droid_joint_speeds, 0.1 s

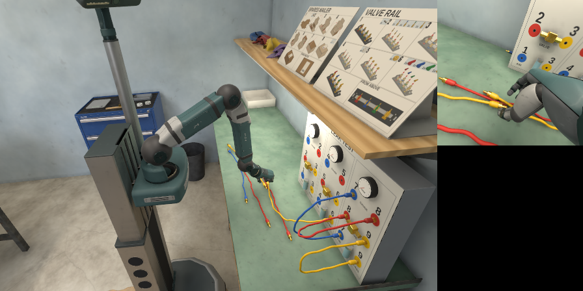R joints -21 58 115 -36 34, 541 220 57, 4 38 -93, 100 -9 0, 22, tips 15 21 124, 15 73 125, 6 44 74. Torso joints 780. Base. Camera 264 -769 909, 3 86 -52, 100 -7 -6

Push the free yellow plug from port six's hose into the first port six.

[-0.08, 0.02, -0.18, 0.20, -0.06, 0.83, -0.002, 0.060, 0.000, 0.000, -0.051, 0.000, 0.000, 0.000, 0.000, 0.000, 0.000, 0.000, 0.00]
